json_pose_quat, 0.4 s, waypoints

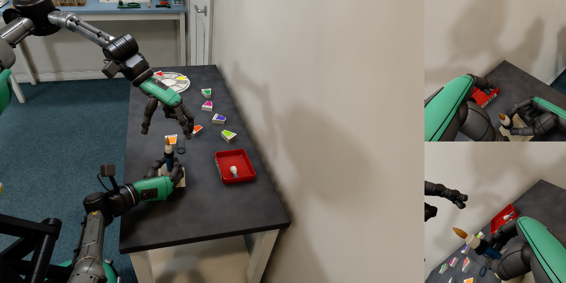R 479 163 879, 33 94 -14, 94 -34 -5, 16, tips 15 31 124, 24 61 126, 5 62 126, -10 43 55, -22 42 51. L 480 169 982, -3 -25 -97, -96 29 -4, 96, tips 15 11 123, 23 -105 125, 6 -99 126, -10 -40 66, -21 -40 59. Camera 485 -375 1409, 16 75 -65, 98 -17 4
{"right": {"position": [0.479, 0.163, 0.879], "rotation": [0.394, -0.625, -0.420, -0.526], "gripper": 0.016, "thumb": [0.015, 0.031, 0.124], "index": [0.024, 0.061, 0.126], "middle": [0.005, 0.062, 0.126], "ring": [-0.010, 0.043, 0.055], "little": [-0.022, 0.042, 0.051]}, "left": {"position": [0.480, 0.169, 0.982], "rotation": [0.087, 0.588, -0.799, 0.091], "gripper": 0.096, "thumb": [0.015, 0.011, 0.123], "index": [0.023, -0.105, 0.125], "middle": [0.006, -0.099, 0.126], "ring": [-0.010, -0.040, 0.066], "little": [-0.021, -0.040, 0.059]}}

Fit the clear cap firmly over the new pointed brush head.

{"right": {"position": [0.480, 0.163, 0.878], "rotation": [0.388, -0.626, -0.422, -0.529], "gripper": 0.001, "thumb": [0.018, 0.058, 0.113], "index": [0.021, 0.045, 0.120], "middle": [0.005, 0.053, 0.122], "ring": [-0.011, 0.042, 0.056]}, "left": {"position": [0.480, 0.177, 0.982], "rotation": [0.096, 0.608, -0.782, 0.099], "thumb": [0.015, 0.010, 0.124], "index": [0.023, -0.102, 0.126], "middle": [0.006, -0.104, 0.125], "little": [-0.022, -0.039, 0.058]}}
